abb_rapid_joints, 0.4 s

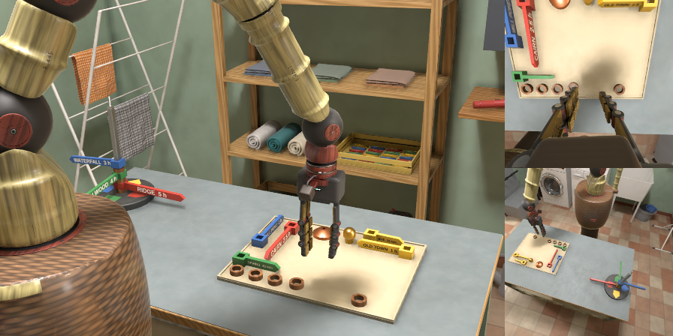R joints 55 29 43 79 2 30 -42, 362 -468 941, 1 2 -100, -25 -97 -2, 45. Torso joints 402. Base. Camera -784 -541 1619, 90 17 -39, 17 -99 -4
MoveAbsJ [55.1,28.7,42.9,79.1,1.7,29.6,-42.2], vmax, fine, tool0;
g_MoveTo 44.6;
Set_torso [402.4];
Set_base [0.0,0.0,0.0];

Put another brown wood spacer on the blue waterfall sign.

MoveAbsJ [61.3,37.0,40.0,71.0,0.2,32.0,-49.9], vmax, fine, tool0;
Set_base [-0.1,0.0,0.0];
